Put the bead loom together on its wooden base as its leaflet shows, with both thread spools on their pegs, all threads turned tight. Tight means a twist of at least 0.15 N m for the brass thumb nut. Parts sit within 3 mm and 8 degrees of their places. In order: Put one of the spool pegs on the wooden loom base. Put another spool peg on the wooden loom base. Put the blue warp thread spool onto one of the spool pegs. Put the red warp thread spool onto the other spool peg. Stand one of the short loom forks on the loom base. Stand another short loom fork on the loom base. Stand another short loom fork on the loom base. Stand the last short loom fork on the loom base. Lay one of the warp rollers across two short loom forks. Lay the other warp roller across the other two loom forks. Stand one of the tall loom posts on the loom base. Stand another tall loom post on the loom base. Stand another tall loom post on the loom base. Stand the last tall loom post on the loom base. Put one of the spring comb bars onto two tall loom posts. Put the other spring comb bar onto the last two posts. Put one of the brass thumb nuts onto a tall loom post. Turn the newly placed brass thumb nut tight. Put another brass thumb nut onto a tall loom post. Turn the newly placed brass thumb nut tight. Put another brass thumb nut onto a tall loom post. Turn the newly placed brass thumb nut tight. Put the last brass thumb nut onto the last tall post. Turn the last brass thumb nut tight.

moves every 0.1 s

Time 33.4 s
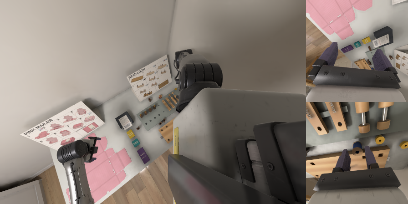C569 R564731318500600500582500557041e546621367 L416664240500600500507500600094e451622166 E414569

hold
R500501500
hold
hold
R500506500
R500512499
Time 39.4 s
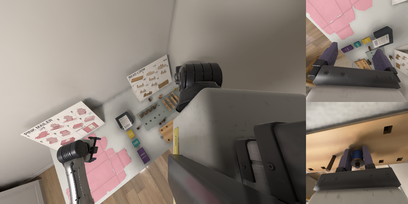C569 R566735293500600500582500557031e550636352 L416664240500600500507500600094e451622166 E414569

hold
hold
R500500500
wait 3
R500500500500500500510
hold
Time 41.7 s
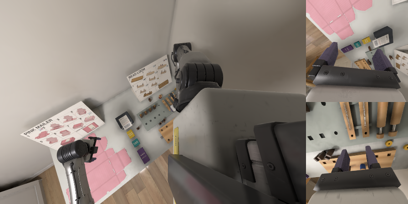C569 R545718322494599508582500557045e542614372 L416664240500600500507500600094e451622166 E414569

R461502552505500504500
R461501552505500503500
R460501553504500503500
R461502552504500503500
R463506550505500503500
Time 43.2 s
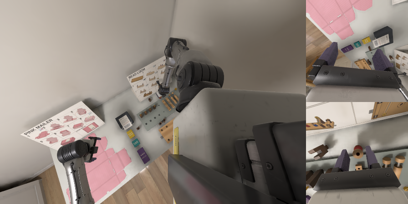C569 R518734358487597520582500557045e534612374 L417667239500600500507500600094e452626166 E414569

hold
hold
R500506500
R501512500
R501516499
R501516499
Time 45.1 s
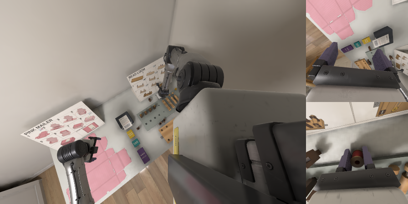C569 R519744358487597520582500557030e534620369 L417667239500600500507500600094e452626166 E414569

R502479496
R507469487
R513468474
R519473459
R523481450
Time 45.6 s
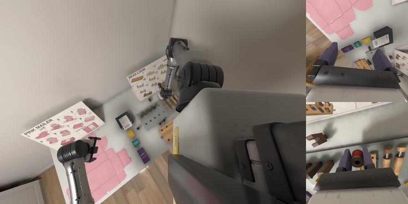C569 R523730348487597520582500557030e536612374 L417667239500600500507500600094e452626166 E414569

R525486444
R526487443
R526487443e506522487
R526487444
R525488445
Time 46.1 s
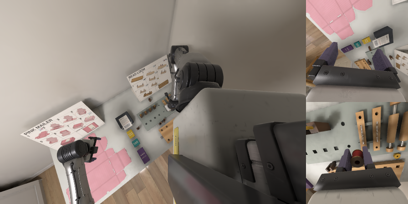C569 R534720321486597520582500557030e539618370 L416664240500600500507500600094e451622166 E414569

R526487445
R526487444
R525488445
R524492447
R522498452
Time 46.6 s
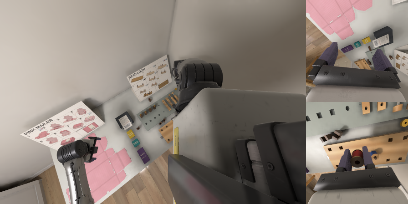C569 R547713292486597520582500557030e546633356 L416664240500600500507500600094e451622166 E414569

R515510467
R508519483e501516481
R502519496
R500513499
R500507500
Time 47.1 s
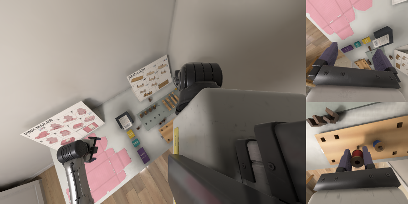C569 R552720283486597520582500557030e548640347 L416664240500600500507500600094e451622166 E414569

R500505500
R500503500
R500502500
R500501500
hold
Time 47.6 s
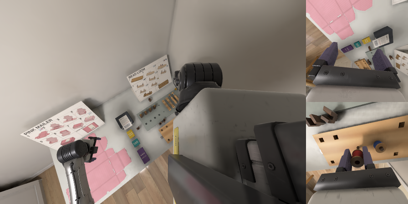C569 R552722283487597520582500557030e548640347 L416664240500600500507500600094e451622166 E414569

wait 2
R500501500
R500504500
R500506500
R499506500
R499506500
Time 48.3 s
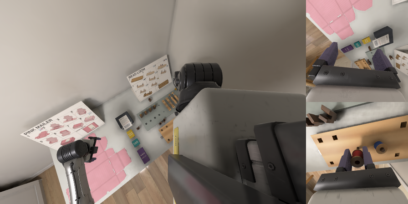C569 R552724283487597520582500557030e548641346 L416664240500600500507500600094e451622166 E414569

R500506500
R500506500
R500505500
R500506500
R500506500
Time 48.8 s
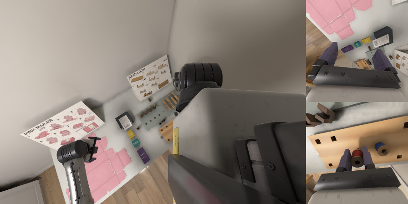C569 R552727283487597520582500557030e548642345 L416664240500600500507500600094e451622166 E414569

R500506500
R500506500
R500506500
R500506500
R500506500
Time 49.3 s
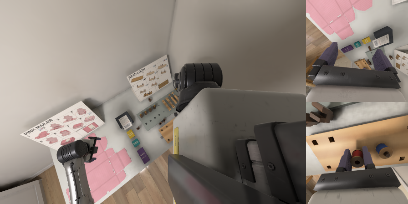C569 R552730283487597520582500557030e548643343 L416664240500600500507500600094e451622166 E414569

R500506500
R500505500
R500505500
R500506500
R500506500
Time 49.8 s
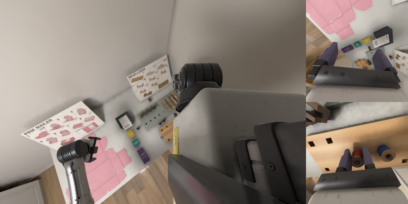C569 R552733283487597520582500557030e548644342 L416664240500600500507500600094e451622166 E414569

R500506500
R500505500
R500503500
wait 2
R500500500
hold
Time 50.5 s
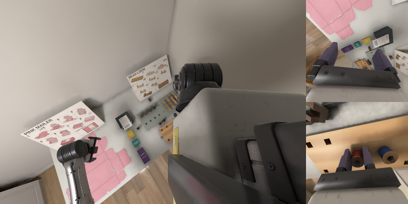C569 R552735283487597520582500557030e548644341 L416664240500600500507500600094e451622166 E414569

hold
hold
R500500500500500500510
hold
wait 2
R500499500
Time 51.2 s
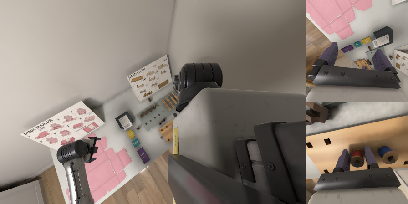C569 R552735283487597520582500557040e548644341 L416664240500600500507500600094e451622166 E414569

R500491500
R500481500
R498467500499502500500
R494459501499507500491
R482465503497522499500
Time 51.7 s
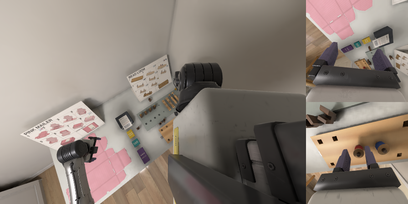C569 R551722283487597519584500554040e549640347 L416664240500600500507500600094e451622166 E414569

R469478505494536498500
R460490506492544498500
R459496506492547499500e494492511
R460499504492547500500
R460500504492546501500
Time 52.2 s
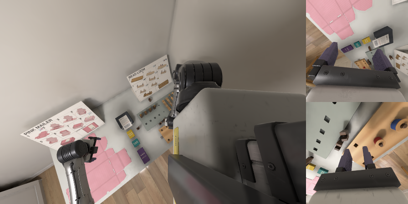C569 R532716286501599510598500483031e547635353 L416664240500600500507500600094e451622166 E414569

R461503505493544503500
R464508505494540504500
R474516502496528503500
R486522501497515502500
R495519500499506501500
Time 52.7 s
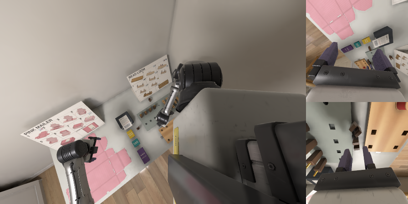C569 R517722287500600500572500431031e548636352 L416664240500600500507500600094e451622166 E414569

R499512501
R499507500
R500505500
R500503500
R500502500
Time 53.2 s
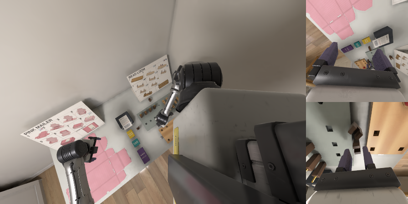C569 R517726288500600500571500430031e548638350 L416664240500600500507500600094e451622166 E414569

R500501500
hold
hold
R500506500
R500513500
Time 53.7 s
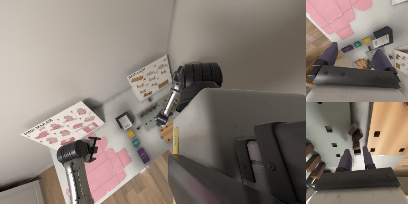C569 R517728288500600500571500430031e548638350 L416664240500600500507500600094e451622166 E414569

R500517500
R500517500
R500514500
R500511499
R500507500
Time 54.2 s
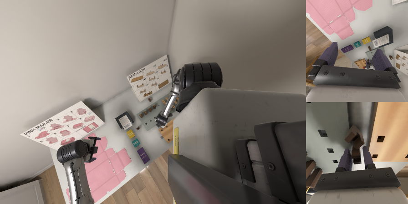C569 R517735287500600500571500430031e548641346 L416664240500600500507500600094e451622166 E414569

R500505501500500500469
R500503500
R500502500
hold
hold
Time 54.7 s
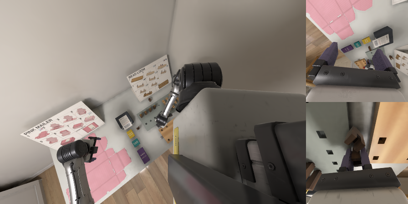C569 R517737288500600500571500430018e548642345 L416664240500600500507500600094e451622166 E414569

hold
hold
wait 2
R501489498
R503478494500501500500
R511472480500503500500
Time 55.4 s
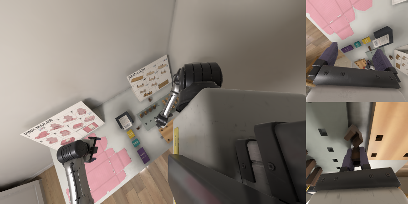C569 R517732287500600500571500430018e549640347 L416664240500600500507500600094e451622166 E414569

R519474465500506500500
R525478450500507500500e518512475
R528483446500508500500
R528488445500508500500
R527494448500508500500
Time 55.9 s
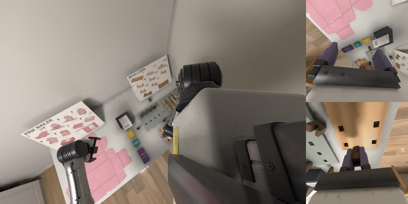C569 R529722263500600500562500422018e559646334 L416664240500600500507500600094e451622166 E414569

R519507463500506500500
R510519481
R503520495
R501513499
R500507500
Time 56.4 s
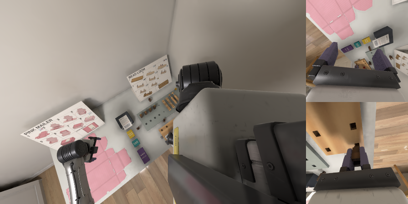C569 R535728253500600500558500418018e562650323 L416664240500600500507500600094e451622166 E414569

R500505500
R500504500
hold
hold
hold
R499502500
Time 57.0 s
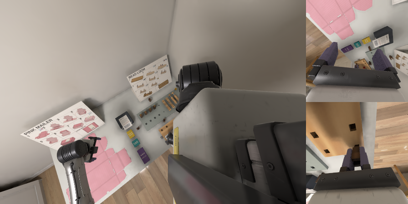C569 R535730253500600500558500418018e562650323 L416664240500600500507500600094e451622166 E414569

R499504500
R499505500
R499506500
R499506500
R500506500
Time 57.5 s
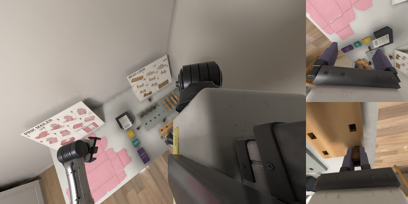C569 R534733253500600500558500418018e561650321 L416664240500600500507500600094e451622166 E414569

R500506500
R500506500
R499506500
R500505500
hold
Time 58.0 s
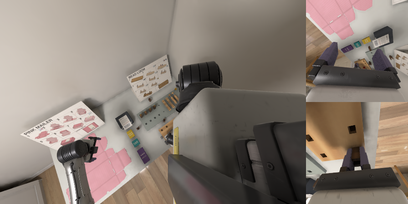C569 R534735253500600500558500418018e561651320 L416664240500600500507500600094e451622166 E414569

hold
R500500500
hold
hold
hold
R500500500500500500510
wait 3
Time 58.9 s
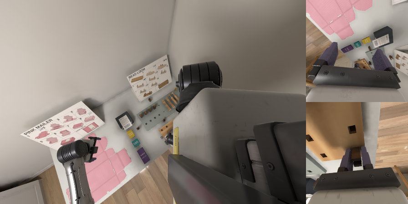C569 R534735253500600500558500418027e561651321 L416664240500600500507500600094e451622166 E414569

hold
hold
R500497500
R500487500
R498474501
R494458503500496500500
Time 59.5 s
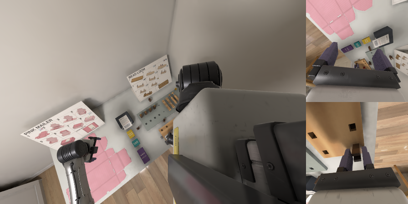C569 R534730253500600500558500418028e562650322 L416664240500600500507500600094e451622166 E414569

R484452506500489500514
R465460513500475500500
R447475519500464500500
R435489523500457500500e432499527
R435497523500455500500e429494524
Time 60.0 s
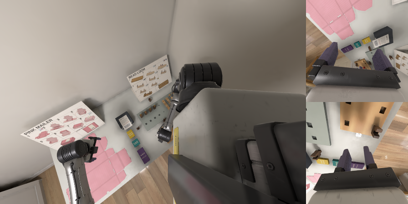C569 R515713260500600499589500453040e544649334 L416664240500600500507500600094e451622166 E414569

R435500523500454500500
R434500524500454500500
R434500523500454500500
R436502523500455500500
R440509521500458500500
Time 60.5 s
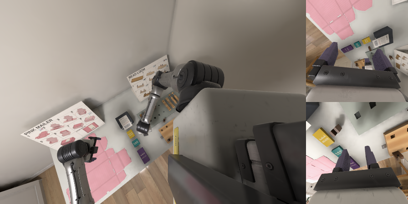C569 R482714272500600500595500532042e512641343 L416664240500600500507500600094e451622166 E414569

R448517519500464500500
R468525512500477500500
R486527505500489500500
R498521500
R500512500
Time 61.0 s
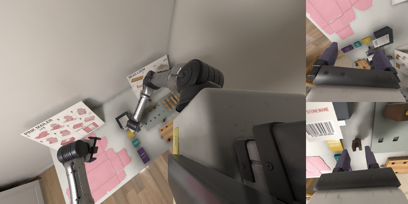C569 R466725277501600500577499564042e500639340 L416664240500600500507500600094e451622166 E414569

R501507500
R501505500
R500503499
R500502500
hold
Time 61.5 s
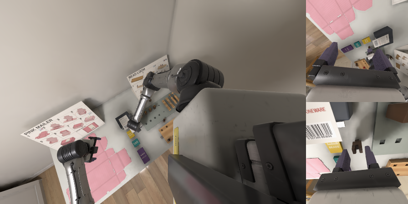C569 R466727277500600500577500564042e501640339 L416664240500600500507500600094e451622166 E414569

hold
hold
R501506500
R501512500
R501517500
R500517500
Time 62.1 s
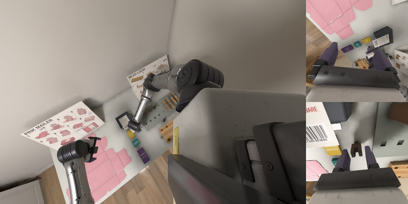C569 R467731277501600500577500564042e501641337 L416664240500600500507500600094e451622166 E414569

R500514500
R500510500500500501500
R500507500
R500505500500500500460
R500503500
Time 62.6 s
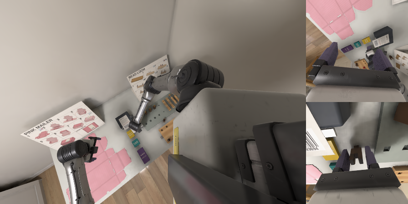C569 R467737277500600500577500564042e501643334 L416664240500600500507500600094e451622166 E414569

hold
R500501500
hold
hold
hold
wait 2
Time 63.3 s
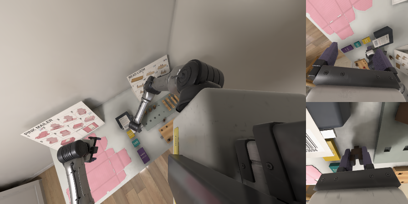C569 R467737277500600500577500564027e501643334 L416664240500600500507500600094e451622166 E414569

R502489500
R507478500
R523473499500501500500
R542476497500502500500
R558482496500503500500
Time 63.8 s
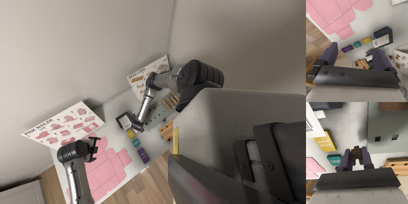C569 R477731276500600500578500563027e508644340 L417667239500600500507500600094e452626166 E414569

R564487496500503500500
R567489495500503500500
R567489495500502499500
R565492495499502499500
R558498496499503500500
